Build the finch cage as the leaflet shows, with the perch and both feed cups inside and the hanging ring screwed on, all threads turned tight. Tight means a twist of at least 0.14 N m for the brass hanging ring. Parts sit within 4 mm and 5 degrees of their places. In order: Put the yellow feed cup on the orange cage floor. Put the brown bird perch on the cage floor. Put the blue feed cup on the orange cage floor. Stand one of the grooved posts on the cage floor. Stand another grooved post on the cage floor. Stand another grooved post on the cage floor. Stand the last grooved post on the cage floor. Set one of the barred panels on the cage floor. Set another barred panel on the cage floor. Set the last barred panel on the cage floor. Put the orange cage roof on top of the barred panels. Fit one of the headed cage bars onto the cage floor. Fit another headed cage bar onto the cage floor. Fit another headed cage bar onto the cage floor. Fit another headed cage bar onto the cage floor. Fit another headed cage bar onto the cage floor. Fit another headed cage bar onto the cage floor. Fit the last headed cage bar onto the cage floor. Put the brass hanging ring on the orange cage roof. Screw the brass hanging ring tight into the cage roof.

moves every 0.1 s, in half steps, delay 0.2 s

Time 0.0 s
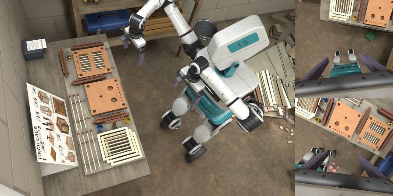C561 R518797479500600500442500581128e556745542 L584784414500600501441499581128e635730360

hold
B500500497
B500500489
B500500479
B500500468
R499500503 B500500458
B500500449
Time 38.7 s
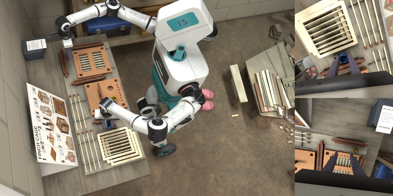C561 R425832499500600500467500594050e485772543 L490856397502600501400502492033e545761356

R524514421505506513500e496490472 L509452543499512498500
R526526413502504508500 L517456569499516498500
R527534411498500501500 L523462588499520498500
R529544418495496491500 L524466597499522498500
R527548431493492483500 L519470600500522500500e472476555
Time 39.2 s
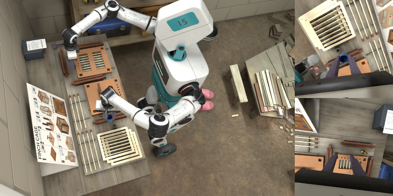C561 R430835481490599504472493596050e484771537 L492844406503600500400503499033e545755359

R519546457495492487500 L506482605502524499500e465484567
R510536481496496493500 L489494605502524499500
R501520495 L478506605502524499500
L471516602503524501500
R500500500 L472524595501522502500
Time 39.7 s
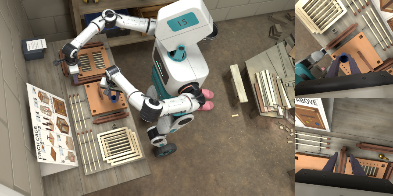C561 R436847466499600500467499594050e481777526 L495838434504600499402504521033e536750376

L472530583501520502500
L479534556501514502500
L488532528501508502500
L495520507
L498506501
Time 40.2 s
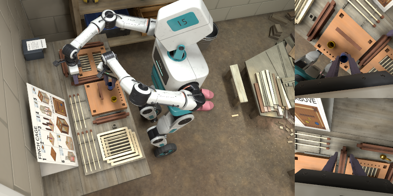C561 R436848466500600500467500594050e481778526 L488845458504600498408504540033e525759397

hold
hold
hold
L502504499501500502500
R500502500 L504510500504500502500e501494495
R502518499 L503514501
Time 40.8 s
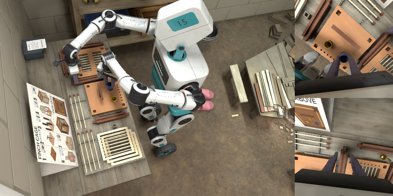C561 R436847466500600500467500594050e481778526 L488847459503600499409503541033e525760398

R502536499 L500516500
R502548499 L500518500
R500548500 L500520500
R500540500 L500520500
R500532500 L500518500
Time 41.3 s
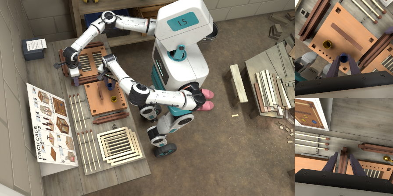C561 R436854466500600500467500594050e481781526 L488851459502600500409501541033e524761397

R500518500 L500510500
R500506500
hold
hold
R500498500500500500460 L502502499500500500517
R500498500500500500460
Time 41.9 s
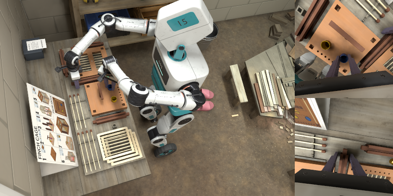C561 R436861466500600500467500594050e481784526 L488854459501600500409501541033e524762398

R500500500500500500460
hold
R500500500500500500460 L500502500
hold
hold
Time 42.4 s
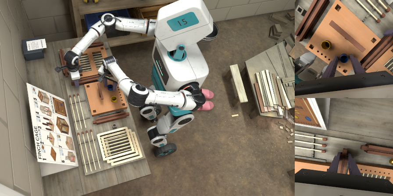C561 R436861466500600500467500594029e481784526 L488855459501600501409501541050e524762397

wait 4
L500482500500500500492
R500496500 L499462498499502498500
R500480500 L503448489501508497500
R500462500 L508442477502514496500
R502450499499504498500 L512440454505522493500
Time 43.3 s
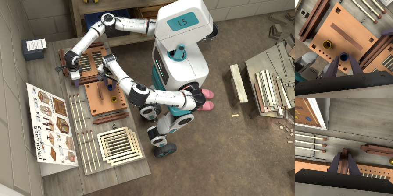C561 R436860466499600500467500594030e481784526 L488849458502600500409502542042e524761397

R502448499498508497500 L513440435507528489500
R504458502495518491500 L504446424510530490500
R507472505491528489500 L491454417508532491500
R510478506491534489500 L480470414507532492500
R512478505492534486500 L470486413507532492500
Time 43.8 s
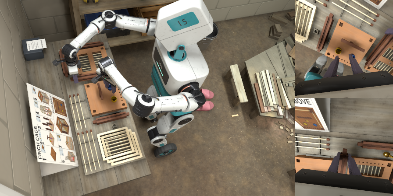C561 R437848466503600496477504597030e481779527 L490833442510599506422504563042e530757382

R513476506494534485500 L465504412507532492500e503524477
R513478506495534484500 L462520414508534493500e498528485
R513478506494534482500 L462532418507534496500
R513478506496534481500 L467542422505534497500
R516480507498532480500 L470550432505532497500
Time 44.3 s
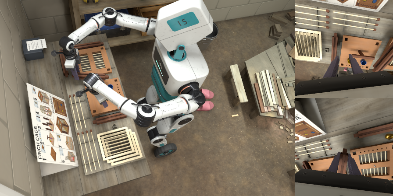C561 R440842468513598487511512599030e482778531 L481833419519598509446503584042e532763373

R517480506499532482500 L474552443505528497500
R516480504499532482500 L486546464503520498500
R516478504500532479500e504490507 L494534485500510500500
R517480506501532478500 L497518495498504501500
R516480504502532480500 L499506498
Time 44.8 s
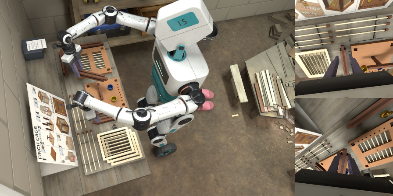C561 R444836469525595479543509590030e482778534 L475846404525597509468500595042e529774373

R518480503502530480500
R518480503502530480500
R517482502503530477500
R519482501505530476500
R519484501506530478500
